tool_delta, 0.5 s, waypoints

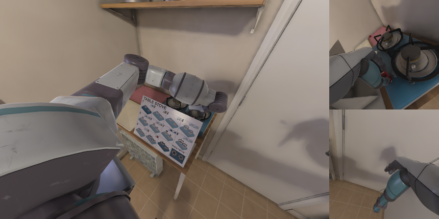R 651 442 162, 0 100 0, 71 0 71, 119, tips 21 -14 152, 30 130 154, 6 130 154. L 204 565 532, 0 100 0, 71 0 -70, 22, tips 22 -37 153, 30 -79 154, 5 -81 154. Base. Head 45 42. Camera 688, 0 67 74, 100 0 0

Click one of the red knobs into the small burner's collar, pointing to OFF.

R500500501i500500500m500500500 L501503509501495490485t502481495i499511497m500508497 B500500500
